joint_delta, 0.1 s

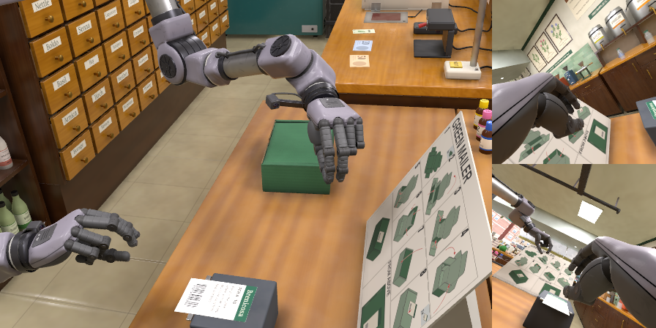R joints -13 18 91 135 -45 -110, 440 -156 998, 63 63 -46, 42 22 88, 29, tips 14 25 124, 22 69 126, 5 69 126, -11 40 66, -27 37 60. L joints 17 0 90 50 -51 -46, 633 124 1065, 43 -40 -81, -66 46 -59, 18, tips 15 -30 124, 22 -63 125, 5 -63 125, -11 -40 66, -27 -37 60. Torso joints 641. Base. Camera 1048 -477 1504, -62 61 -49, 73 68 -6

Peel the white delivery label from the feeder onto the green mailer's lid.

R520488449505473475501t500500500i500500500r500500500l500500500 L500501500500500500500t500500500i500500500m500500499r500500499l500500499 B500500500
